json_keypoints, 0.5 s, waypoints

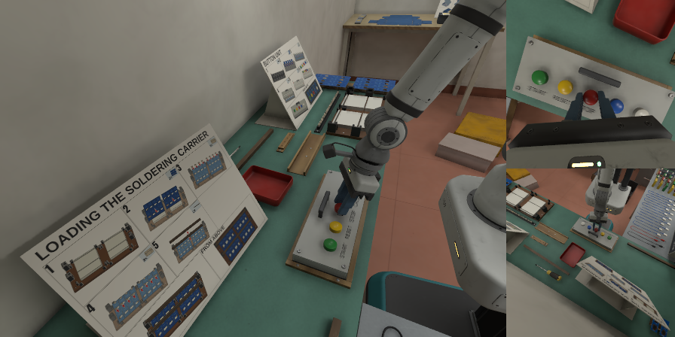R 433 92 867, 24 8 -97, 33 -95 1, 28. Base. Camera 451 613 1370, 30 -73 -61, -94 -33 -6
{"arm": {"points": [404.0, 82.6, 983.2, 425.5, 114.5, 867.0, 441.1, 69.2, 867.3]}, "base": [0.0, 0.0, 0.000]}

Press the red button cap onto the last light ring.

{"arm": {"points": [404.3, 80.8, 971.7, 427.0, 109.4, 855.8, 439.7, 73.4, 855.7]}, "base": [0.5, 0.0, 0.000]}
